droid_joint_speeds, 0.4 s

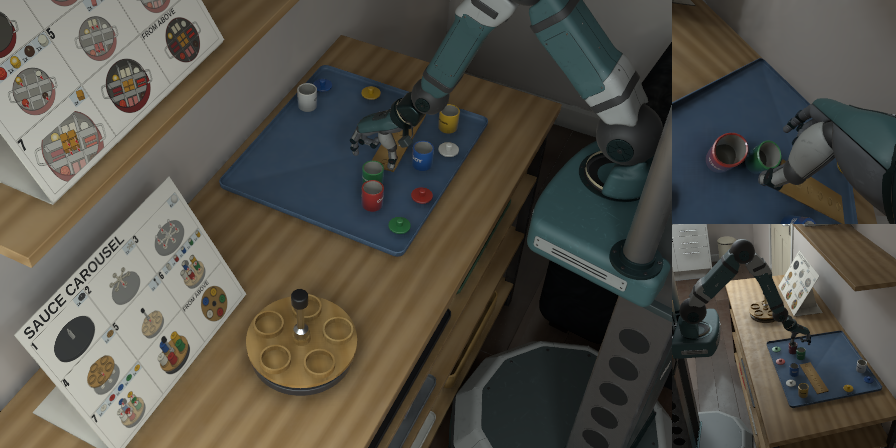R joints -8 37 123 -17 0, 558 83 92, 0 0 -100, 99 13 0, 49, tips 15 3 124, 15 90 126, 6 44 74. Torso joints 666. Base. Camera -294 1330 1473, 42 -55 -73, -79 -61 0

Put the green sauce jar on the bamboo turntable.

[0.02, 0.04, -0.01, -0.02, -0.01, 0.49, 0.000, 0.000, 0.000, 0.000, 0.000, 0.000, 0.000, 0.000, 0.000, 0.000, 0.000, 0.000, 0.000]
